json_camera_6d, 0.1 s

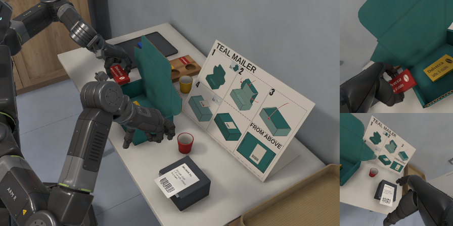R -59 70 964, -1 72 70, 94 -23 26, 96, tips 15 -12 123, 24 105 124, 6 106 125, -10 40 67, -21 39 60. L -195 -151 1379, -1 72 70, -88 33 -35, 44, tips 14 -17 124, 23 -76 125, 6 -76 125, -10 -43 56, -22 -42 51. Base. Camera 974, 1 -71 -70
{"right": {"position": [-0.059, 0.070, 0.964], "rotation": [-0.344, -0.659, 0.669, 0.939, -0.230, 0.256], "gripper": 0.096, "thumb": [0.015, -0.012, 0.123], "index": [0.024, 0.105, 0.124], "middle": [0.006, 0.106, 0.125], "ring": [-0.010, 0.040, 0.067], "little": [-0.021, 0.039, 0.060]}, "left": {"position": [-0.195, -0.151, 1.379], "rotation": [0.480, 0.618, -0.623, -0.877, 0.327, -0.352], "gripper": 0.044, "thumb": [0.014, -0.017, 0.124], "index": [0.023, -0.076, 0.125], "middle": [0.006, -0.076, 0.125], "ring": [-0.010, -0.043, 0.056], "little": [-0.022, -0.042, 0.051]}, "base": [0.000, 0.000, 0.000]}

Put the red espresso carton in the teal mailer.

{"right": {"position": [-0.059, 0.070, 0.964], "rotation": [-0.344, -0.660, 0.668, 0.939, -0.230, 0.256], "gripper": 0.096, "thumb": [0.015, -0.012, 0.123], "index": [0.024, 0.105, 0.124], "middle": [0.005, 0.106, 0.125], "ring": [-0.010, 0.040, 0.066], "little": [-0.021, 0.039, 0.060]}, "left": {"position": [-0.163, -0.109, 1.337], "rotation": [0.492, 0.615, -0.616, -0.870, 0.336, -0.361], "gripper": 0.030, "thumb": [0.016, -0.037, 0.120], "index": [0.022, -0.066, 0.123], "middle": [0.006, -0.066, 0.122], "ring": [-0.010, -0.043, 0.056], "little": [-0.021, -0.041, 0.052]}, "base": [0.000, 0.000, 0.000]}
